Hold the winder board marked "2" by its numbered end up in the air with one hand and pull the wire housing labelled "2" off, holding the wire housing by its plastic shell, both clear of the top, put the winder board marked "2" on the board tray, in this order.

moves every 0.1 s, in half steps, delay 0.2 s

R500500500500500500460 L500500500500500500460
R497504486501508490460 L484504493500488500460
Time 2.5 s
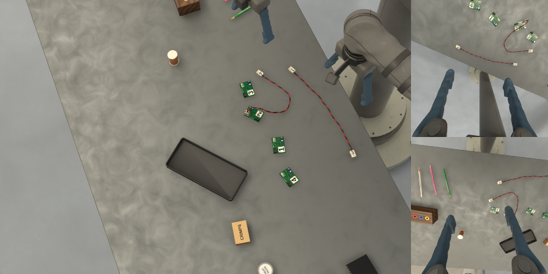C569 R498873474500600500560500420124e483816555 L559870424500600500440500580124e619818367

R489512462499522475460 L460510484500472500460
R484522441499534460500 L437518476500456500500
R482526434499540455460 L424524473500446500460
R484530433497542453460 L421526473499442501461
R484532435497544453460 L423528471499440501500
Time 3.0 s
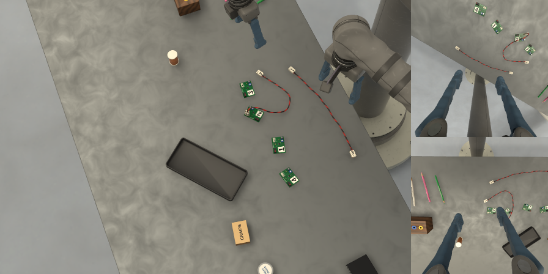C569 R496876465520598499544490411084e482823549 L549873421501600500423500564084e613820368

R483536437497544453500 L424532473499440501500
R485538440497544453500 L428536474499438501500
R484544441497542453500 L430538475500438503500
R484546444497542453500 L433540475500440503500e462540514
R486550445496544452500 L437544476499440501500
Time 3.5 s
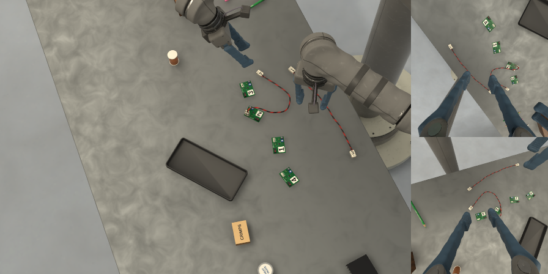C569 R493884451552584486506480402044e483837540 L532880414501600500402501521047e603825372

R486552448497544453500 L440546479499440501500
R487556449497544453500 L443548479499440501500
R487560452497544453500 L446550479499440501500
R486564454499544452500 L449554482499440501500
R486568457499544452500 L453558483499440501500
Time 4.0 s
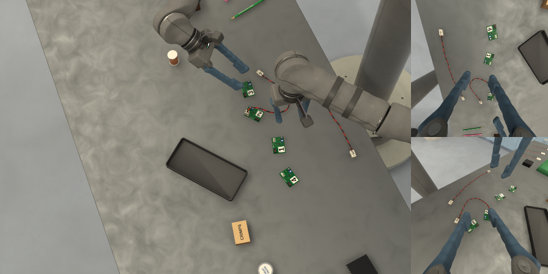C569 R490896439571560464466484407044e487854534 L519891409501600500404501474047e594834376

R487564461497540456500 L457556484499444501500
R490560466497536462500 L464552486499448501500e481546518
R492542479498526473500 L476536491497464503500
R497524489 L487520496499480501500
L496506499
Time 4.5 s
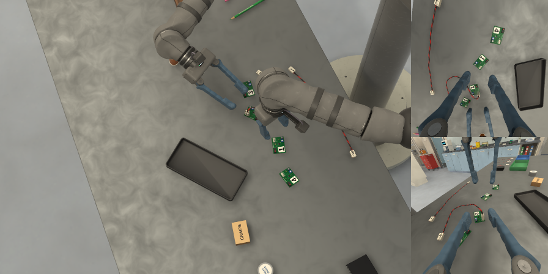C569 R487910431573536442438499421044e494869529 L510903406501600500422501437047e589843380

R499502499500502500500
hold
hold
R517510485500500500477
R530522474
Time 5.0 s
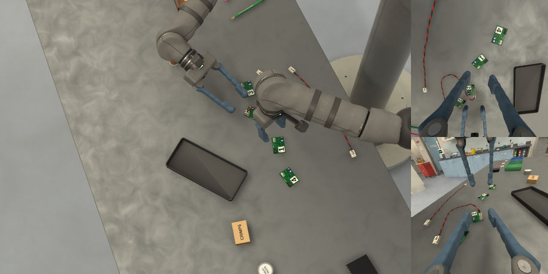C569 R487911430573534440436500423044e494870530 L509903406501600500425500434047e588844381

R537528469
R530526476
R521520484
R514516488
hold
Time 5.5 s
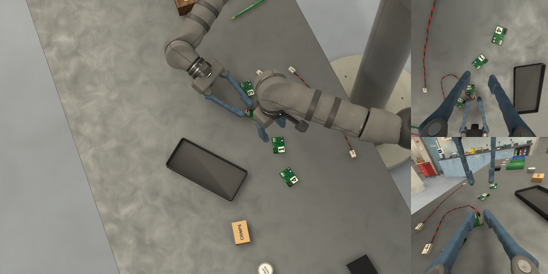C569 R493916425573534440437500423021e497873527 L509903406501600500424500434047e588844381

hold
hold
R500500500500500500479
hold
hold
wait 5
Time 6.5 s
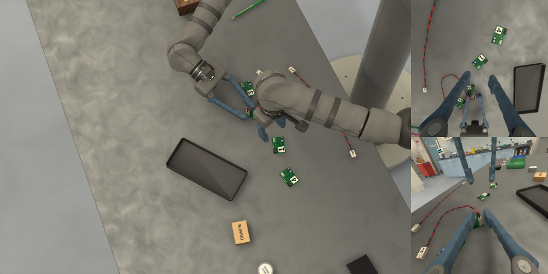C569 R494917424573534440437500423019e497874526 L509903406500600500424500434047e588844381

hold
hold
R501488499500504500500
R503474497500510500500
R505458494500516500500
R510450493500522500500
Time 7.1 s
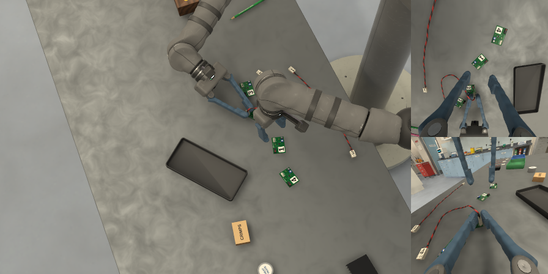C569 R494915424571534439435500424007e497875529 L509903406500600500424500434047e588844381

R519446485500526500500e499530571
R526446481499526499500
R530458479499524499500
R528470482499520499500
R518484490
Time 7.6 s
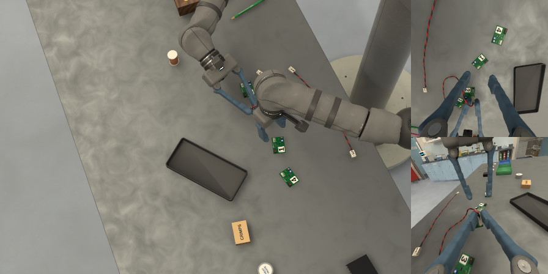C569 R499904421559535427422500437007e496880544 L509903406500600500424500434047e588844381

R508492494
hold
hold
hold
hold
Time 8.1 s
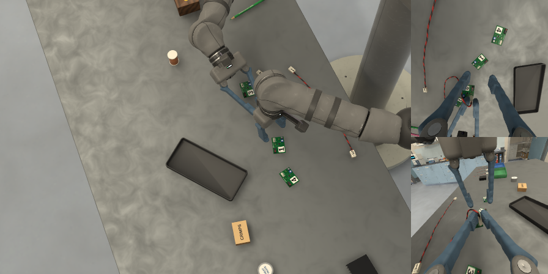C569 R501902419555534424419500441007e497882546 L509903406500600500424500434047e588844381

L485504519501496501500
L471506536501494501500
L467508543
L476504538
L490502531
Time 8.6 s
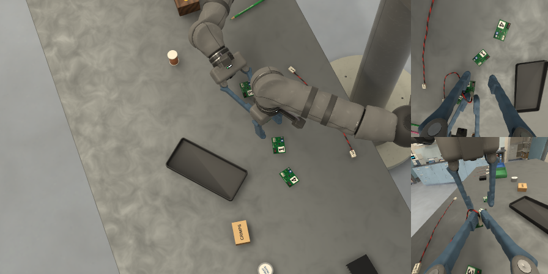C569 R501902419555534424419500441007e497881546 L505904411500600501426500433047e584845384

L501502528
L511504527
L518508522
L516514515
L512520508
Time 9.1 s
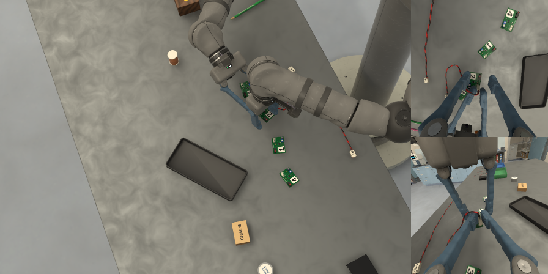C569 R501902419555534424419500441007e497881546 L506905417500600500426500432047e583845385

L506520503
L503514500
L500508500
hold
hold
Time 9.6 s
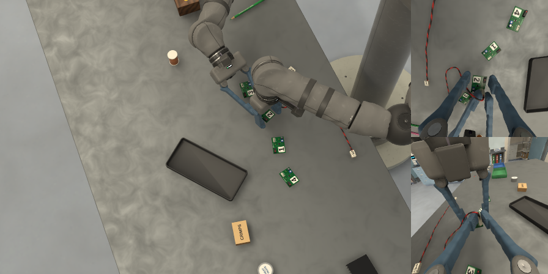C569 R501902419555534424419500441007e497881546 L507909418500600500426500432047e584848385

L500500500500500500460
L500500500500500500460
L500500500500500500460
hold
L500500500500500500460
hold
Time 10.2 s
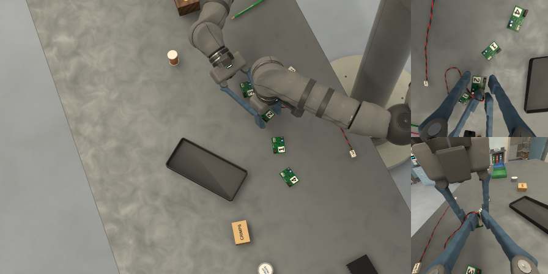C569 R501902419555534424419500441007e497881546 L507909418500600500426500432034e584848385

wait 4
R496498502
R492494503
R489490503
R486488503
R486484503499502501500
R486482503
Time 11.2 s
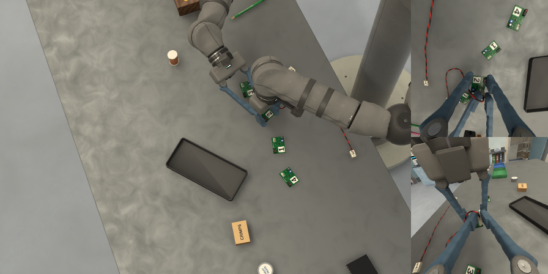C569 R500901420556534424419501441007e497881546 L507908418499600501426500433033e584848385

R483478503
R483474503
R482470505
R483468506
R487482507
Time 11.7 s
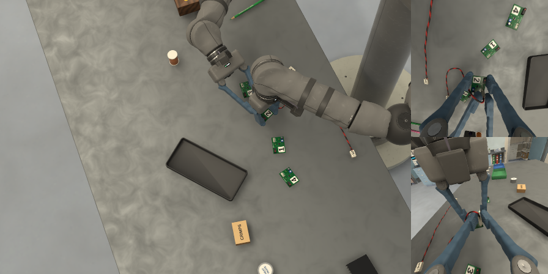C569 R500899420556534424419501441007e496880546 L506907418498600501426499433033e584848385

hold
R500498500
hold
hold
hold
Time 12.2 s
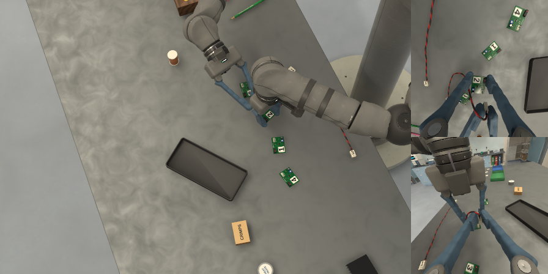C569 R498895421555534424419500442007e495878547 L507909418500600500426500432033e584848385

hold
hold
hold
hold
hold
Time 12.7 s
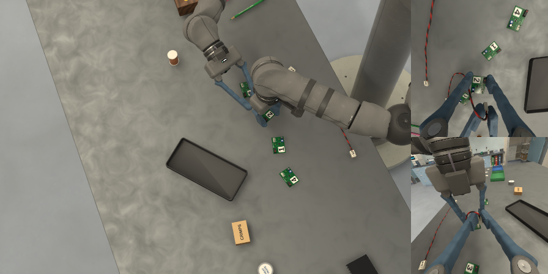C569 R498895420555534424419500442007e495878547 L507909418500600500426500432033e584848385

hold
hold
hold
R497502503 L499500499
R488506516504494504500 L487496482496512499500
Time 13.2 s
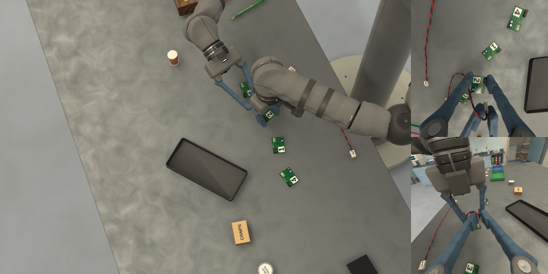C569 R498895420555534424419500442007e495878547 L507909418500600500426500432033e584848385

R478516535509488508500 L471492461490526499500
R479544546513480515500 L451490435486540498500e471468519
R490572548516474518500 L438492417483550498500
R504584534518474519500 L426492403480558498500
R515582519516478518500 L420494398477562501500
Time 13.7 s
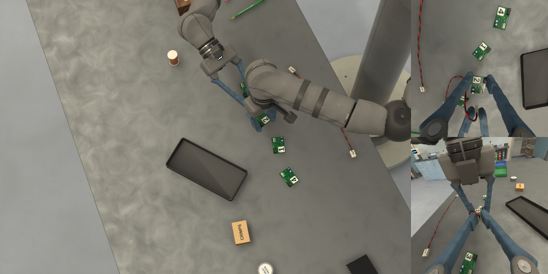C569 R495900426558542430424498435007e493874547 L501908410501600495416498446033e579843388

R516566507513482515500 L422496399476564499500
R516552501510486512500 L426500403476566499500
R510538498507490510500 L432506414476566499500
R507526498506494505523 L440510424476566499500
R504516498503496503500 L451518438476564499500
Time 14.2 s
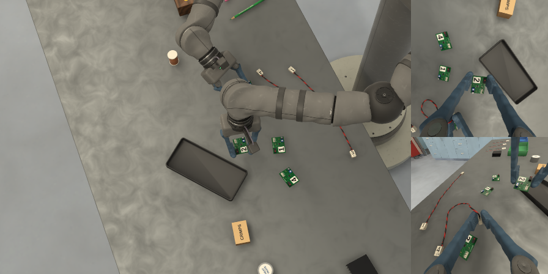C569 R497916430562555444435497424007e493872541 L484907388497598480400495493033e569837398

L460524452477562501500
L471532464480554501500
R497498500 L479538475486542500500
R488486510 L488540486492524500500
R474468522 L496536493e502530504
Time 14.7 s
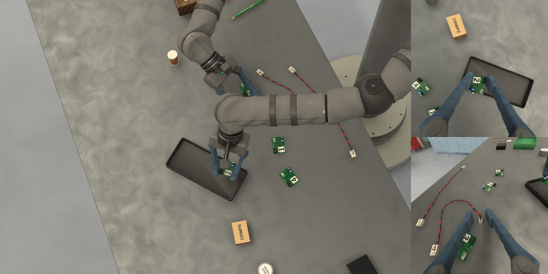C569 R498919430563557447437497422030e493872539 L475912376485594468408499539033e567840401

R456448538 L497528497
R442432550500500500540 L499522501
R431424559 L499512499
R427422563 L500506500
R430430560 L500502500
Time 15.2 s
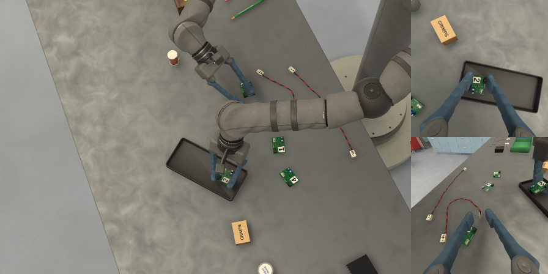C569 R489909437562557447437497423030e489865545 L474919375483593467411500546033e567845402

R439440553
R460462534
hold
hold
hold
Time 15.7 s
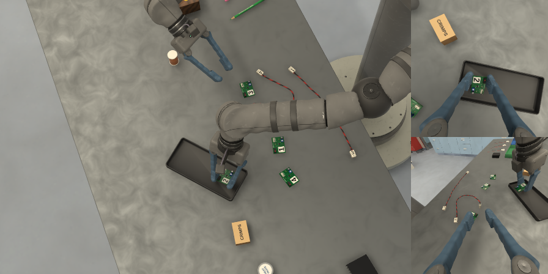C569 R476896448562557447437497423042e485857550 L474919375483593467411500546033e567845402

hold
hold
hold
L500500500500500500512
hold
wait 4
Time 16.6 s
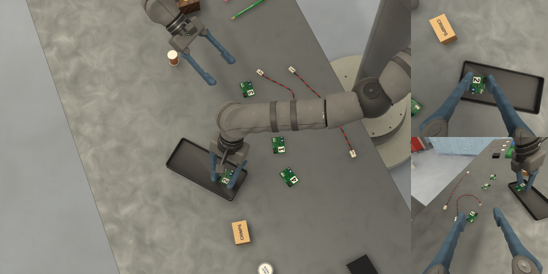C569 R476896448562557447437497423070e485857549 L474919375483593467411500546043e567845402

L501488501
L504466507
L506434511500500500526
L508406515
L510390518
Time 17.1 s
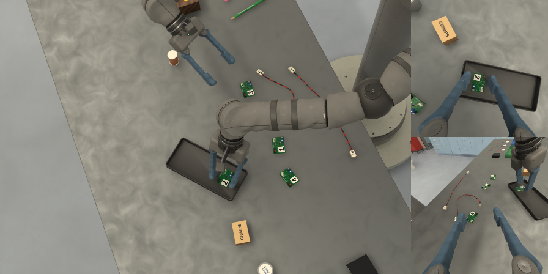C569 R476896448562557447437497423070e485857549 L474914376483593466411500546061e568842399

L511382521
L509404517
L506444511
hold
hold
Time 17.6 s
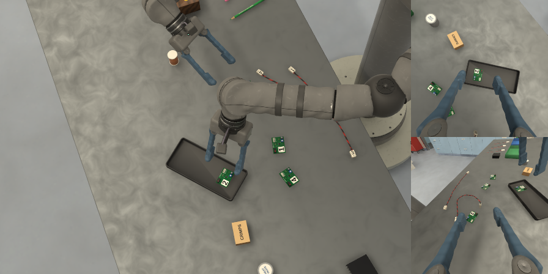C569 R476896448562557447437497423070e485857549 L476892380482593466411500546071e571828396

hold
hold
hold
hold
hold
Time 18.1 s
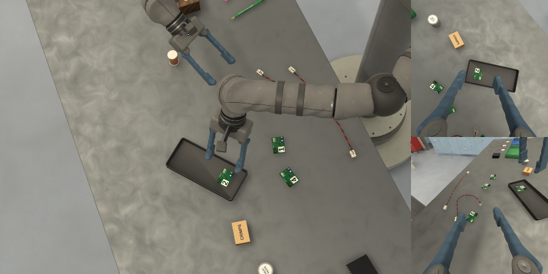C569 R476896448562557447437497423070e485857549 L476892379483593467411500546071e571828396

hold
hold
hold
hold
hold
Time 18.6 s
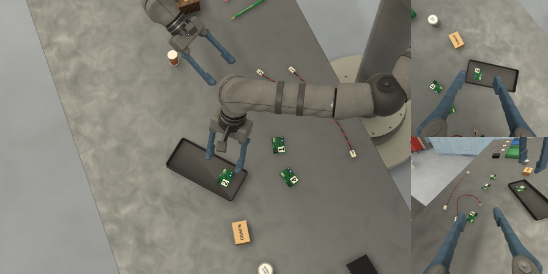C569 R476896448562557447437497423070e485857549 L476892379483593467411500546071e571828396

done
